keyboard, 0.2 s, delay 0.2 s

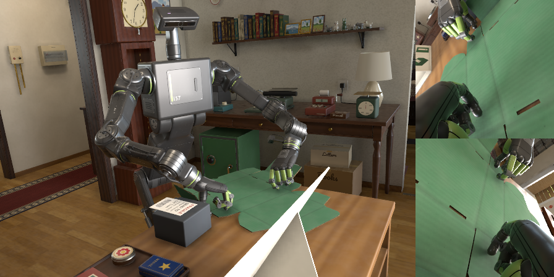R -2 491 968, 16 98 -15, 91 -9 40, 26, tips 16 19 106, 17 75 108, 7 43 74, -10 40 66, -21 40 59. L 229 488 1122, 8 98 -20, 72 9 69, 25, tips 16 -19 106, 17 -75 108, 6 -44 74, -10 -40 66, -21 -39 59. Base. Camera 490, -2 25 97, 100 7 0

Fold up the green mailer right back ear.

R> thumb 0 -1 0 L> d19 r1 w16
